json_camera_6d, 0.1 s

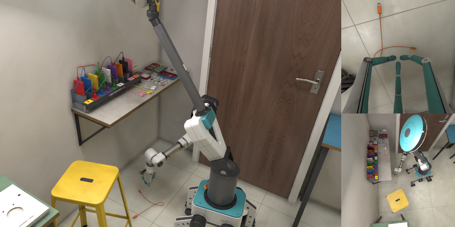R -165 522 2158, -12 81 57, -23 -58 78, 13, tips 0 -13 200, 11 6 199, -11 6 200. Base. Camera 1737, 4 -85 -52
{"arm": {"position": [-0.165, 0.522, 2.158], "rotation": [-0.965, 0.042, -0.258, -0.233, -0.581, 0.780], "gripper": 0.013, "thumb": [0.000, -0.013, 0.200], "index": [0.011, 0.006, 0.199], "middle": [-0.011, 0.006, 0.200]}, "base": [0.000, 0.000, 0.000]}

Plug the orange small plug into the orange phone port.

{"arm": {"position": [-0.196, 0.553, 2.203], "rotation": [-0.988, -0.007, -0.157, -0.124, -0.578, 0.807], "gripper": 0.013, "thumb": [0.000, -0.013, 0.200], "index": [0.011, 0.007, 0.200], "middle": [-0.011, 0.007, 0.200]}, "base": [0.000, 0.000, 0.000]}
